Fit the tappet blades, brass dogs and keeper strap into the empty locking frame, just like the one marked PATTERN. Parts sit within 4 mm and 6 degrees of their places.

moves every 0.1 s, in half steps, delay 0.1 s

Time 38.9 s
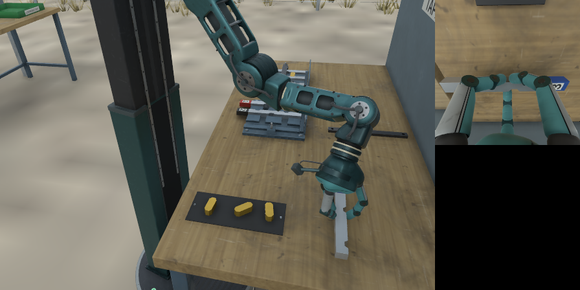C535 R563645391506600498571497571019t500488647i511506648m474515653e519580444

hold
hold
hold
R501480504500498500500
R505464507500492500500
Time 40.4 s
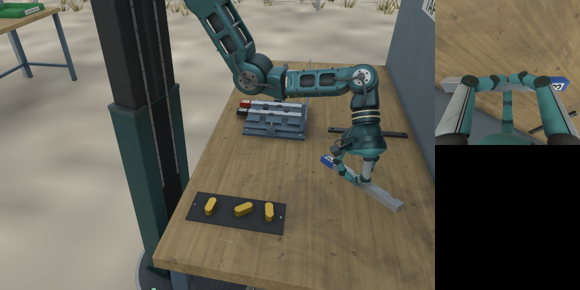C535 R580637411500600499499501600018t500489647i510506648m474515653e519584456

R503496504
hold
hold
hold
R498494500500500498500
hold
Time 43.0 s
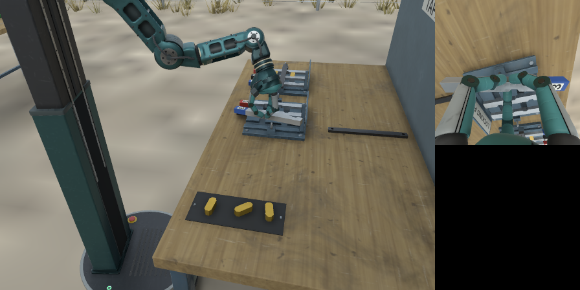C535 R534638497500600500449500586018t500489647i510506648m474515653e458584507

hold
hold
hold
hold
R501484504502498500500 B500500500
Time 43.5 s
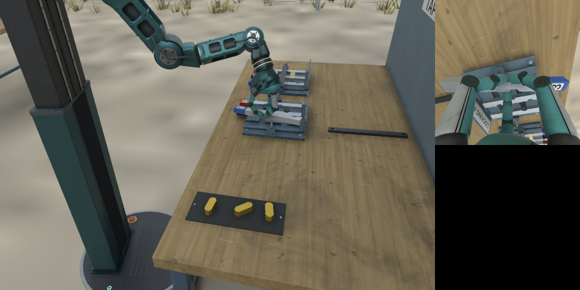C535 R533637497500600500449500586018t500489647i510506648m474515653e458584507

R499472508502492498500
R499474520501482496500
R500490530503474495500
R503510536505470495500
R505526534505472495500
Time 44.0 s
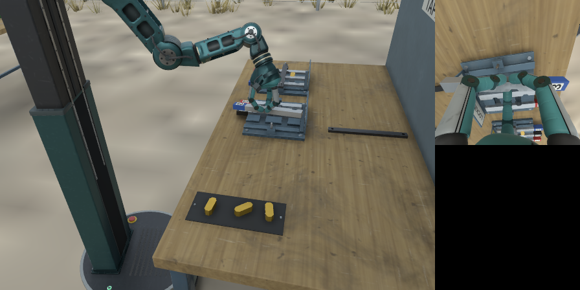C535 R534634501502600502438500579018t500489647i510506648m474515653e456585508

R503544522503480495500
R502554512504490497500
R499540504
R498518500
R500504500500500498500
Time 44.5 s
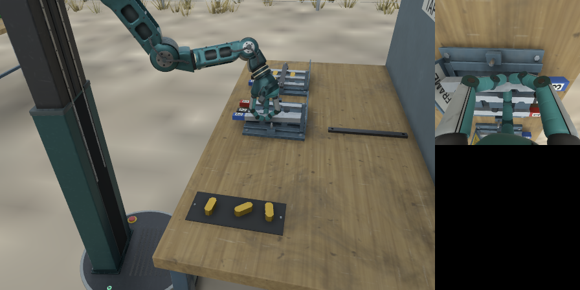C535 R535646507504600505427499568018t500489647i510506648m474515653e454586509

hold
hold
hold
R498494498
hold
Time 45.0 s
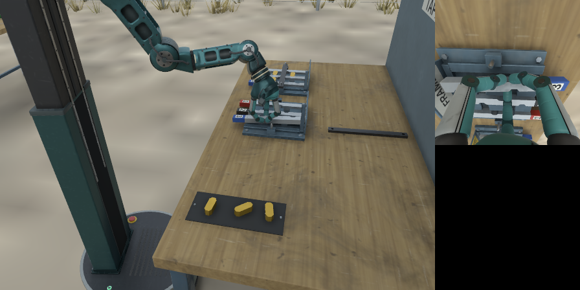C535 R535648507504600505427500568018t500489647i510506648m474515653e454586509

hold
hold
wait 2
R498492500
hold
hold
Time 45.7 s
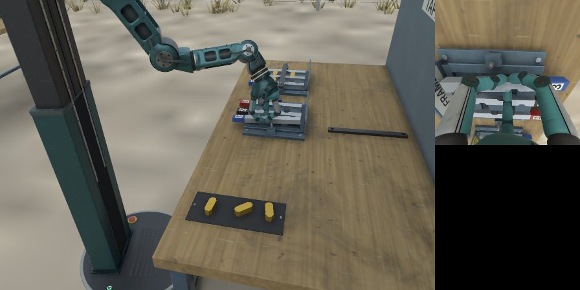C535 R535647507504600505427500568018t500489647i510506648m474515653e454587509

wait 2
R496496501
R496498501
R498500500
R498502500
R500502500
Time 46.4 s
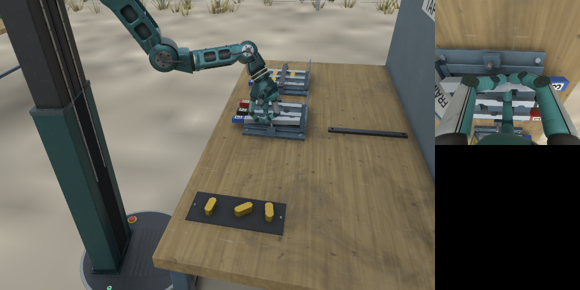C535 R535649507504600505427500568018t500489647i510506648m474515653e453587509

R500502500503500504500
R500500500503500506500
R502500498
R500500498503500504500
R500496500
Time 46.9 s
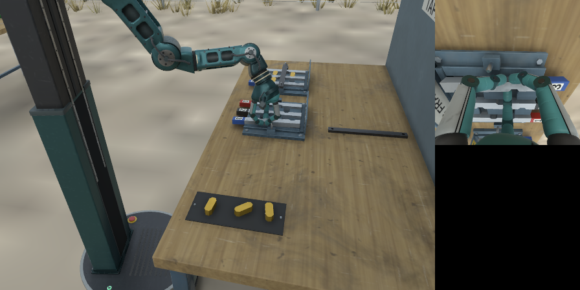C535 R535651507501600506427497568018t500489647i510506648m474515653e455586508

hold
hold
R500500500t500506497i486492490m530482483
R500500500498500500500t500496501i498499497m519489491
Rt500484505i512507503m504497498
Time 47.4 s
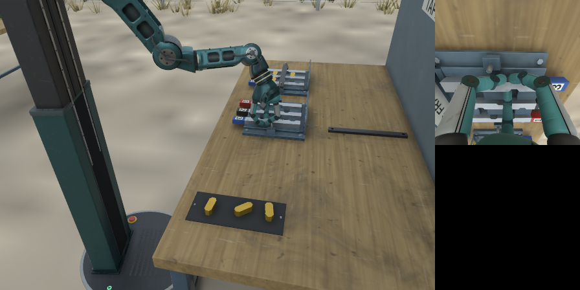C535 R535651507500600506427496568019t500489647i510506648m474515653e457585508

R500500500500500500500t500481505i517510504m499501499
R500498500t500483504i517510505
R498498500t500492502i510506503
Rt500495501i503502501
hold
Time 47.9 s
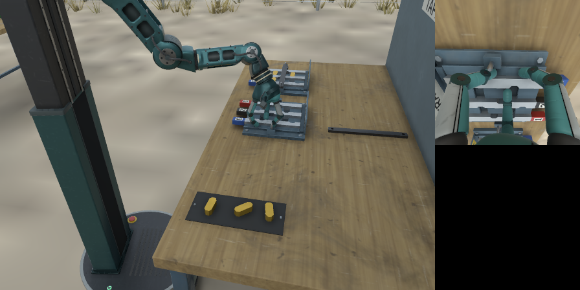C535 R535650507501600506427496568047t500468653i528516653m473516652e457585509

Ri499499499
R500502500
Rt500499500i499500500
R500500500t500498500i501501500m499501500
R500488498
R499470494t500498501
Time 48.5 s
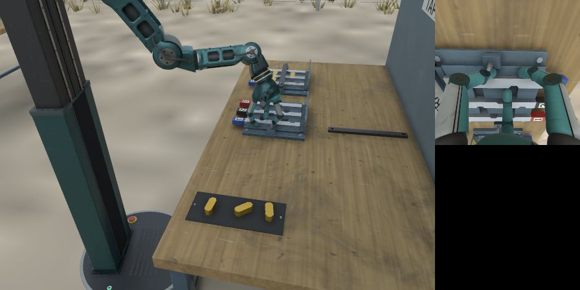C535 R535650507500600506427496568048t500467652i527516652m472516652e457585509

R496446482500502500500
R489434463500504500500t500501500
R480452432498506500500
R473478405498510502500
R470494383498512502500
